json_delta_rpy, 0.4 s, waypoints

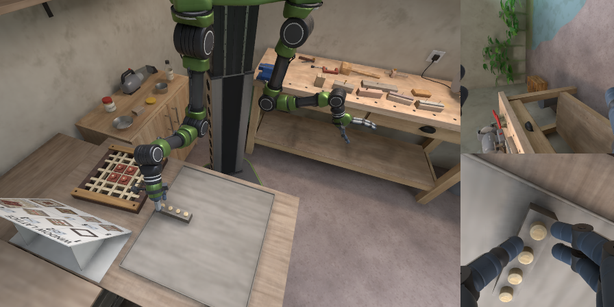R 425 -487 79, -3 0 -100, -99 17 3, 25, tips 0 -22 146, 12 21 147, -12 21 147. L 402 521 148, 66 62 -42, -31 -28 -91, 126, tips 0 75 145, 12 -74 147, -12 -74 147. Base. Camera 915 -400 882, -61 25 -75, 34 94 4

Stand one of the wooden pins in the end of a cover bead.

{"right": {"position": {"x": 0.0, "y": 0.4, "z": -22.1}, "rotation": {"roll": 0.0, "pitch": 0.0, "yaw": -0.1}, "thumb": {"thumb_x": 0.0, "thumb_y": -0.2, "thumb_z": 0.1}, "index": {"index_x": 0.0, "index_y": -0.1, "index_z": 0.1}, "middle": {"middle_x": 0.0, "middle_y": -0.1, "middle_z": 0.1}}, "left": {"position": {"x": 0.1, "y": 0.1, "z": 0.0}, "index": {"index_x": 0.0, "index_y": -0.1, "index_z": 0.0}, "middle": {"middle_x": 0.0, "middle_y": -0.1, "middle_z": 0.0}}}
